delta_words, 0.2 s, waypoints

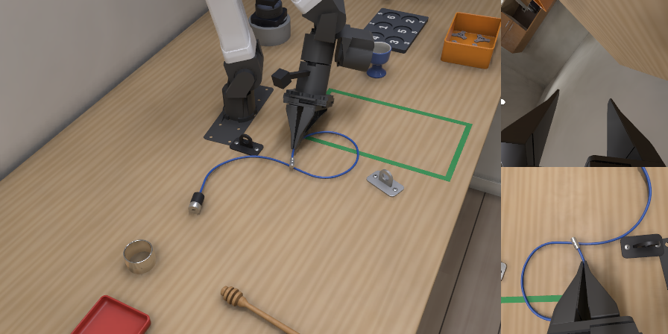R 40 622 720, -21 85 -49, -92 1 40, 2. L 449 524 1273, 90 18 -40, 27 48 83, 75. Camera 644, -4 68 73, 100 6 0

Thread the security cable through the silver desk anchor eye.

R right 1 up 8 near 6 tipaway 1 cw 15 close 2
